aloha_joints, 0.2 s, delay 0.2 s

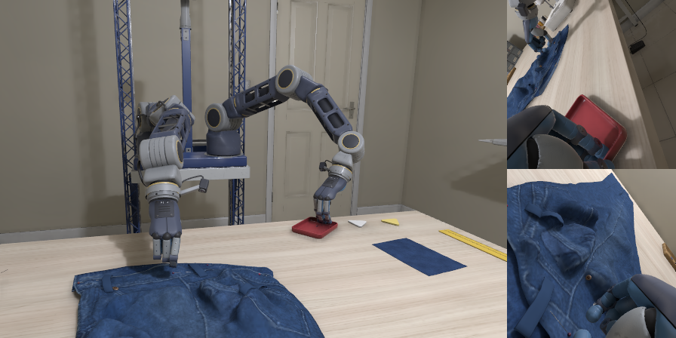R joints -13 84 -48 32 60 39 -17, 980 -102 30, 0 0 -100, 100 -1 0, 5, tips 15 27 91, 15 52 92, 5 36 62, -8 34 55. L joints 35 64 16 70 30 50 -109, 777 304 16, 0 0 -100, -50 87 0, 0, tips 13 -32 105, 18 -44 106, 3 -43 105, -10 -40 102. Torso joints 460. Camera 1581 -114 325, -95 26 -19, 26 97 1
[0.619, 1.112, 0.285, 1.229, 0.528, 0.868, -1.898, 0.00, 0.013, -0.032, 0.105, 0.018, -0.044, 0.106, 0.003, -0.043, 0.105, -0.010, -0.040, 0.102, -0.231, 1.459, -0.846, 0.565, 1.055, 0.677, -0.292, 0.06, 0.015, 0.027, 0.091, 0.015, 0.052, 0.092, 0.005, 0.036, 0.062, -0.008, 0.034, 0.055, 0.460]

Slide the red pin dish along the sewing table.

[0.619, 1.113, 0.285, 1.229, 0.528, 0.868, -1.899, 0.05, 0.013, -0.029, 0.105, 0.018, -0.047, 0.106, 0.003, -0.047, 0.104, -0.010, -0.044, 0.102, -0.231, 1.459, -0.846, 0.565, 1.055, 0.677, -0.291, 0.06, 0.015, 0.027, 0.091, 0.015, 0.052, 0.092, 0.005, 0.037, 0.062, -0.008, 0.034, 0.055, 0.460]
